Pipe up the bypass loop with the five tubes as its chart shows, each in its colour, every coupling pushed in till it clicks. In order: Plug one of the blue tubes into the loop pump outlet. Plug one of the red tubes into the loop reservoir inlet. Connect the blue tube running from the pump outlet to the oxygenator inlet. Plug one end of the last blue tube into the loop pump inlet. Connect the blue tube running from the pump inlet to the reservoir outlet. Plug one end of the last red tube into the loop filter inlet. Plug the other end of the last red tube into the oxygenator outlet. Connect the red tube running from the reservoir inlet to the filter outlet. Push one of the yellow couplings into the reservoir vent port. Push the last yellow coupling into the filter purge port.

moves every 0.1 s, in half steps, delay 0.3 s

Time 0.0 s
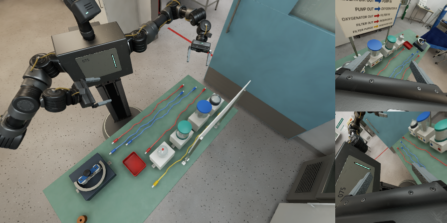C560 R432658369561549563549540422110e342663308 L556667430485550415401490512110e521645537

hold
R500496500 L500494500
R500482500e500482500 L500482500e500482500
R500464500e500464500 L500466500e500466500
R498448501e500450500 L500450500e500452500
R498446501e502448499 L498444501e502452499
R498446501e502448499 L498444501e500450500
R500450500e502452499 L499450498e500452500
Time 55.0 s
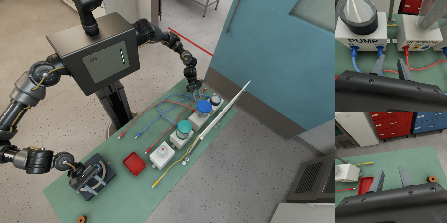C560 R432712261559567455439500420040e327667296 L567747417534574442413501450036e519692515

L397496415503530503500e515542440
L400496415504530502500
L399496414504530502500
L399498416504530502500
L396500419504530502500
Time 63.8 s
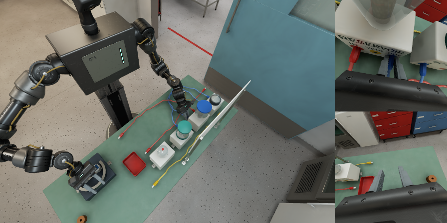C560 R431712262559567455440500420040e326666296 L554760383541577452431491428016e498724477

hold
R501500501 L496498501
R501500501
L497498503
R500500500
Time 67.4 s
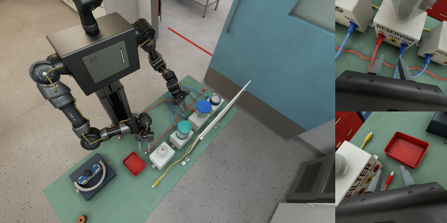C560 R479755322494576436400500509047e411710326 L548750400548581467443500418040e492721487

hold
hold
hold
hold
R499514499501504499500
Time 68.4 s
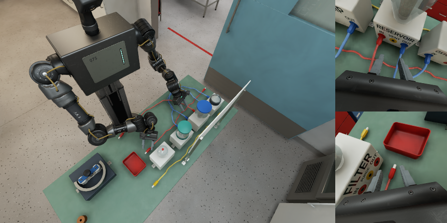C560 R481760324491577437401500515047e414710330 L547750400548581467443500418040e492722487

R500522497
hold
hold
R500500500500500500460
R500500500500500500460
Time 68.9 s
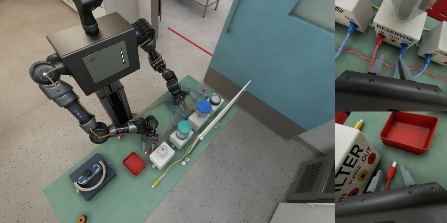C560 R481768323489577437401500517047e415711333 L548750400548581467443500418040e492722487

R500500500500500500460
R500500500500500500468
hold
hold
hold
hold
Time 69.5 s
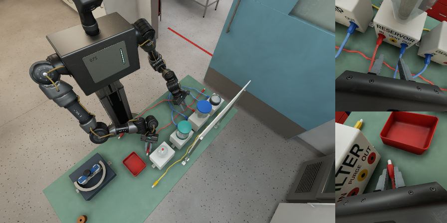C560 R481768323489577437401500517017e415711333 L548750400548581467443500418040e492722487

R491480505
R481458512500498500500
R457436512500494500500
R435430506500486500500
R411438492501478499500
R396450481503472500500
R389460471503470500500
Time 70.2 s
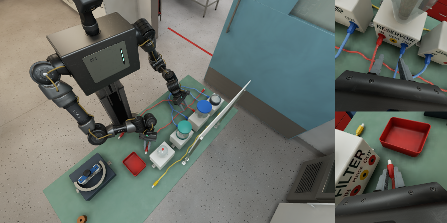C560 R477760325491577437401500514016e408712328 L548750400548581467443500418040e492722487

R390460466501472501500
R394458461501476501500
R396452457499480501500e381466447
R400448453497486500500e388456448 Le511496506
R405444449496490501500
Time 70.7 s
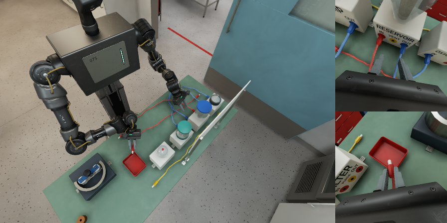C560 R453748320506578438400501492016e380710314 L547750400548581467443500418040e491722487

R408442444496494501500
R411442441494498500500
R406448437494502500500
R404456434496506498500
R401466431497510500500
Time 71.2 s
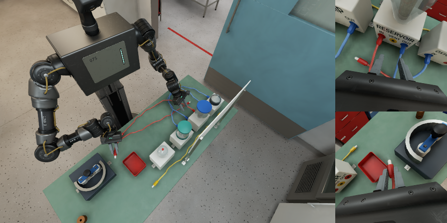C560 R430736309512577437402500482016e354699304 L548750400548581467443500418040e492721487

R401472428497514500500
R400480426497518500500e405416500
R401486425497520500500e415416502
R400490424499522501500
R404492428499520501500
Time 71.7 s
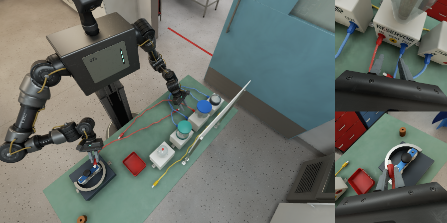C560 R410727294509576435401500487016e333685302 L547750400548581467443500418040e492722487

R420494440499516501500
R441496456497512500500
R467498476500508500500
R486498488
R497500497500502500500
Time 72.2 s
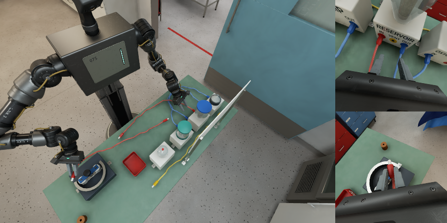C560 R386725277498575434400500504016e316668304 L547750400548581467443500418040e491722487

hold
R500500500
hold
hold
hold
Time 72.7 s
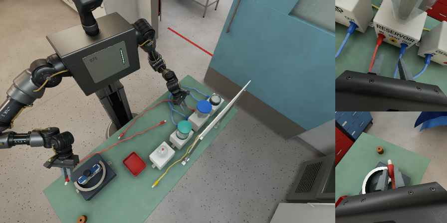C560 R384725274496575434400500507016e315667305 L548750400548581467443500418040e491722487

L491500481501496501514e597464525
L479500468503490503500e656442519
L459506459504484504500e685436485
L441508451503478506500e625468432
L416506447503474506500e575494404
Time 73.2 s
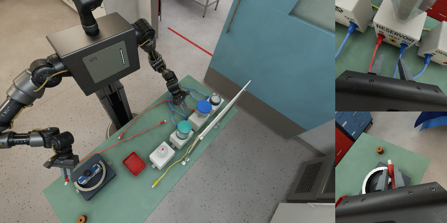C560 R383725274496575434400500507016e315667305 L546750397548581467444500417051e506717490

L399500452501476504500e528514398
L388502461500476500500e509520400
L394506470499478499500e490524403
L399516470499476499500
L407526466499476499500
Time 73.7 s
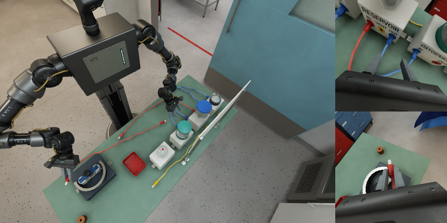C560 R384725274496575434400500507016e315667305 L533751388550583477458500409054e525712475

L424526467500478497500
L440524473500482497500
L467514484
L483508494500494500500
hold
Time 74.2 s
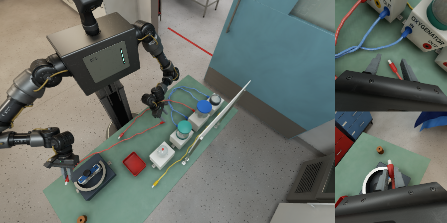C560 R384725274496575434400500507016e315667305 L510755381556582486476500403054e519718453

hold
hold
hold
L500508500501494501493
L503520503501486501500
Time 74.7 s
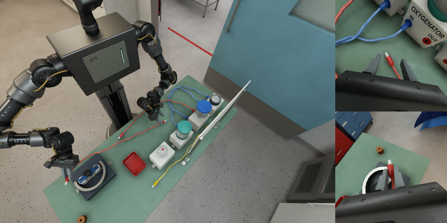C560 R384725275496575434400500507016e315667305 L506757379557582489482500402054e516720448

L504534502500476503500
L506542503499474501500
L504546499500480500500
L503546500
L501530499
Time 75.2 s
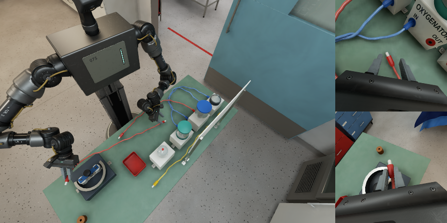C560 R384725274496575434400500507016e315667305 L506761379557582496492500400047e514721447

hold
hold
L500500500499500501460
L500500500499500501460
L500500500500500500460
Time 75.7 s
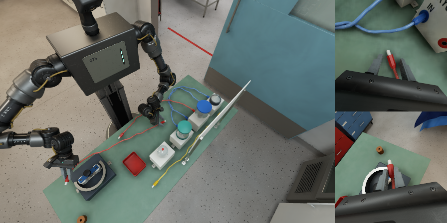C560 R384725274496575434400500507016e315667305 L507768379557582499498501400047e514721445

L500500500500500500467
hold
hold
hold
hold
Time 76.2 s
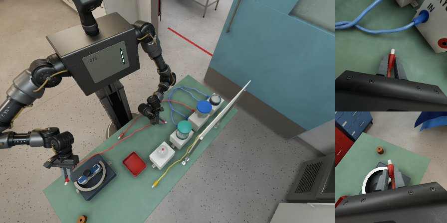C560 R383725274496575434400500507016e315667305 L507768379557582499498500400017e514721446

hold
hold
R524494508500492500500 L501480501500502500500
R550488516499482501500 L501458499500504500500
R585480528497472500500 L503442492500514500500
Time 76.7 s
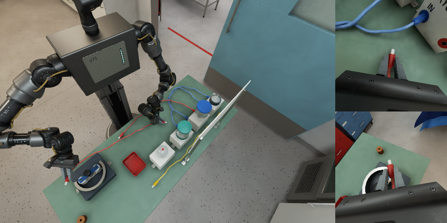C560 R383725274496575434400500507016e315667305 L507768379557582499498500400017e514721446

R609476536497464500500 L503442486501526499500
R624474541496460498500 L504458480501536499500
R627474544496458498500 L505476479500540497500
R625474548496460498500e579552479 L505488476499542499500
R624476552499462499500e590554480 L504490475500542500500
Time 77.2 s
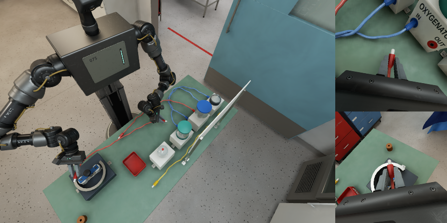C560 R400721279508574433401500488016e323674302 L507758377556582493487500401017e514720447

R622478556499466499500 L501492469500542500500
R619480562499470499500 L500496465500542500500
R615482566496474498500 L499498460500542500500
R612484568497476497500 L500502456500540503500
R612486571497478497500 L511512452500536503500
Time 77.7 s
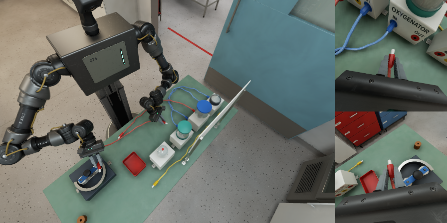C560 R428716291529572436409500459016e344687298 L508755371552582475455501411017e520718448

R605488570499482499500 L523524451501528501500
R588488563499486499500 L532526455500516500500
R567492547499490499500e579514509 L530524464
R536494527e544502503 L521514478
R512498510
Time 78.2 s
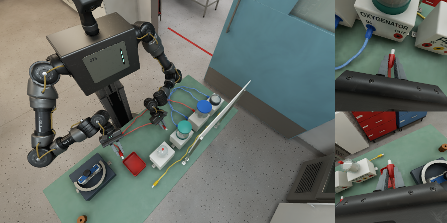C560 R454712307540570441417500444016e372697299 L510758360542582462432501427017e526714445

L500500497
hold
hold
hold
L506500495
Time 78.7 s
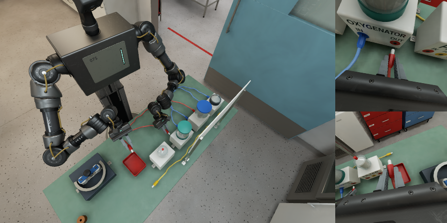C560 R460711312543569442419500441016e378697300 L514760356542582461431500427017e529711442

L510498488501502501500
L515496484
L513498485
L515498486
L513500488
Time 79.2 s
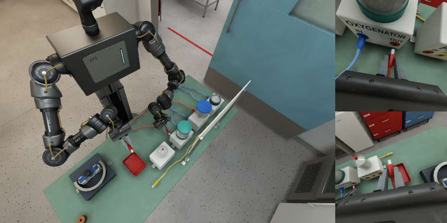C560 R461711312543569442419500441016e377697300 L515760355541583461431500428017e527713442

L512500489
L507500493
hold
L504500496
hold
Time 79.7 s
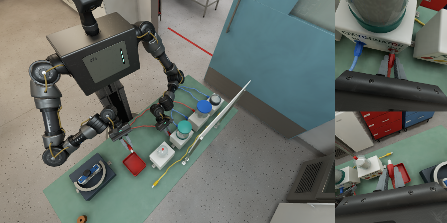C560 R460711312543569442419500441016e377697300 L518760352541583461431500428017e527712441

hold
L516500485500498497500
L529500473503500492500
L534500469511500485500
L532500470514500482500
L529502473498498491500
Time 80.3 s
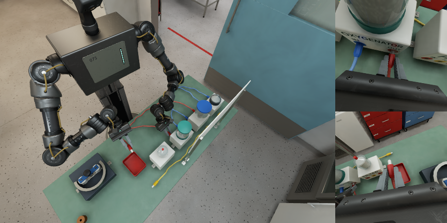C560 R460711312543569442419500441016e377697300 L518760351541583462431501428017e527712440

L528502474483498505500
L528500474489498502500
R509506492 L527500476506498492500
L519500482505498493500
L510500491491498505500
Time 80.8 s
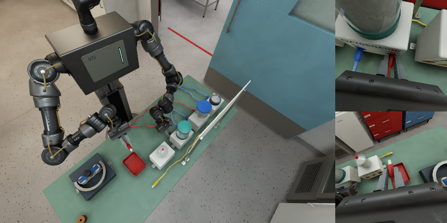C560 R459710313543569441419500441016e378697300 L520760350544582464430505429017e527711437

L504500496484498512500
L500500500485500511500
R504500499 L500500500
hold
hold
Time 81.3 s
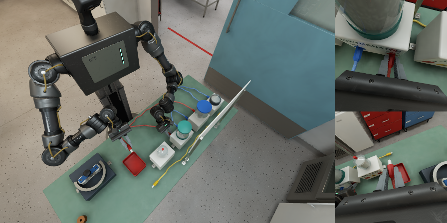C560 R460711312543569442419500441016e377697300 L520760350542583463431503428017e527712439

R500500500 L500500500
hold
R510500507501496501500 L500500500499498501516
R520502519501490501500 L501500499
R534504531501484501500
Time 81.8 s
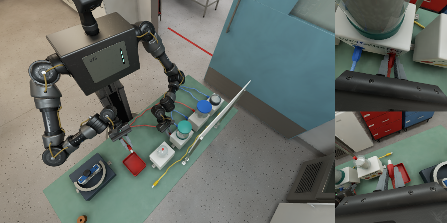C560 R460711311543569442419500441016e377697300 L520760350541583461430501428017e529711439

R542506537500480500500
R545506540501480501500 L497488503500502500500
R546506542503478500500 L490466507
R548508543503478500500 L481446523500506500500
R549514545501478501500 L473432544500514497500
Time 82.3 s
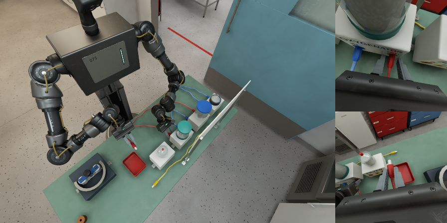C560 R466712316547570446425500434016e381699302 L520760350541583461431500427033e529711439

R550524549501480501500 L477440567499524496508
R550540552501480501500e529516522 L487462580496534496500
R542548546500484500500e521510516 L500486576496536496500
R533546533e515504508 L506500560497530497500
R519538521e508502506 L508500536499522499500e437514550
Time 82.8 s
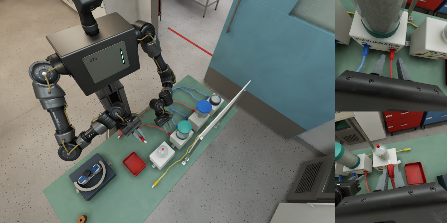C560 R477715326554571456437500422016e389705309 L516749357538582458425500434033e512722449

R512536513503498500500e507498502 L506500527500516500500e389528518
R508534514e508498500 L507498526499514499500e375530482
R509534516 L507502534499514499500e401522455
R512542519 L515504543500518500500e500502494
R517556522501502501500 L522508553501522501500e573480553
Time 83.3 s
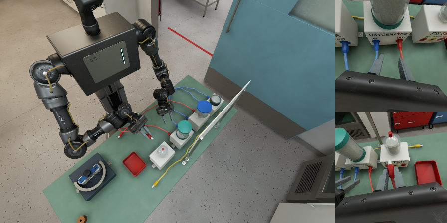C560 R485726334557572460443500418016e393705311 L517748370528581448412500453041e491727465

R519566523501504504500 L529506558500524500500e603464598
R517576530503512506500 L529504561499524501500e585458607
R510590534507520507500 L526500558497524500500e568454601
R510598526507524507500 L521496543497520500500e549460577
R518594511507520507500 L512498522e525476542
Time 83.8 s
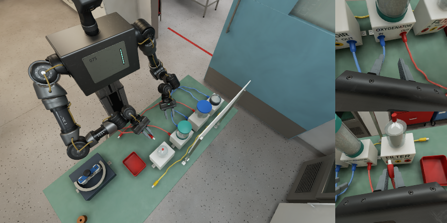C560 R488738338556573460442500419016e400703310 L521749381519580444405500468041e500723475

R527572491504512504500 L505498506
R529548479503506503500
R524526476
R513510485
R506502495
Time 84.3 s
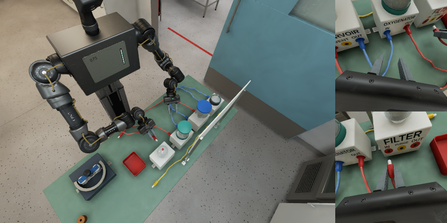C560 R493758341546577456431500428016e406708320 L524748388513579441402500478041e507718486

hold
hold
hold
R506498492
R511496485
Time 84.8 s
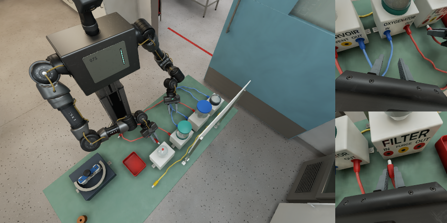C560 R495760339545577456430500428016e406708321 L524748388513579441402500478041e506718486

R514498482
R513500485
R515500486499500499500
R516498485500500497500
R524498478503500494500
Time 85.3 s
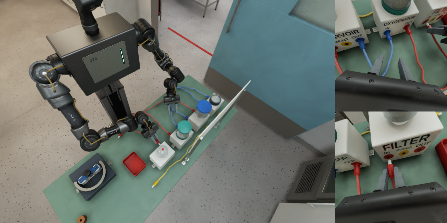C560 R497760336545577456430500428016e406709321 L524748388513579441402500478041e506718486

R530500470506500492500
R534500466511500485500
R533500467512500481500
R533500467499502490500
R532500470484502501500
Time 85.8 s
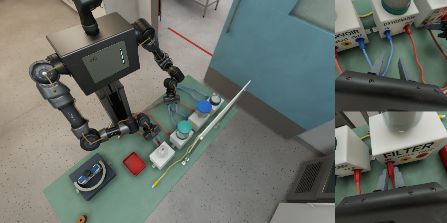C560 R501760333547577457430503428016e406710322 L524748388513579441402500478041e506718486

R527500476492502500500e521490497
R526498479509500489500
R518498487507502490500
R507498493493502501500
R501498499484502509500
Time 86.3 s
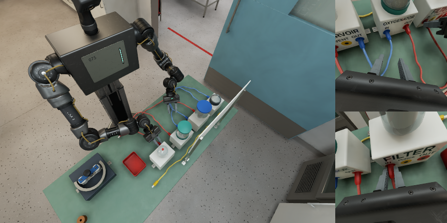C560 R502760332549577459431505428016e403712324 L524748389513579441403500478041e506718486

R499498501487502509500
R497498503
hold
hold
hold
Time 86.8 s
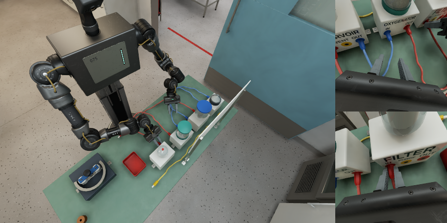C560 R502760332546577457430502429016e406710323 L525748388513580441402500478041e507718486

hold
R497498500499500501516 L480496494499508499491e511496500
R500498500 L461494484499516499500e520492501
L435490473497526500500e519496491
R500494500 L418488464494534500500e523496481
